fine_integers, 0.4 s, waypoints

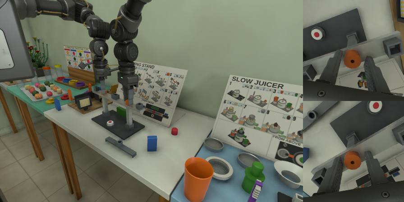R 448 -35 165, 1 0 -100, 14 99 0, 39. L 414 151 165, 0 0 -100, 38 93 0, 39. Base. Camera 109 -587 448, 60 69 -41, 76 -64 2
44800,-3517,16525,2227,31284,-7,3861,41433,15109,16526,6055,30808,46,3902,0,0,0

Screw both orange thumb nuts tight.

44814,-3624,16496,2366,31276,-11,3327,41398,15018,16507,6190,30783,46,3102,-2,0,2
